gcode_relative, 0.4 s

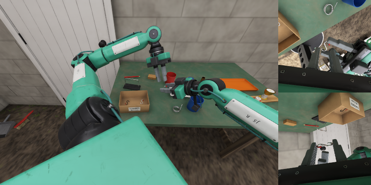R 433 367 191, -19 84 -51, -96 -26 -6, 39. L 433 400 225, -4 -53 -85, 41 -78 47, 24. Camera 98 75 549, 38 63 -68, 85 -52 0

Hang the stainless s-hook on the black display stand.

T1 G91 G1 X-1.8 Y-3.5 Z-0.9 A6.1 B-27.1 C5.8 S33.9
T2 G91 G1 X0.2 Y11.3 Z-1.7 A-7.7 B15.6 C16.9 S19.5
